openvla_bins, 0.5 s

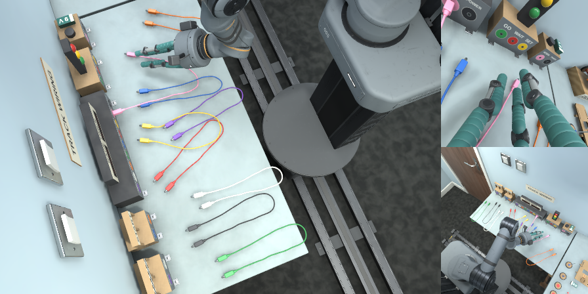R -219 -260 1115, -87 1 49, -47 -29 -83, 26. Base. Camera 1078, 0 -26 -96

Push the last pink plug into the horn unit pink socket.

132 112 143 127 132 143 52 128 128 128
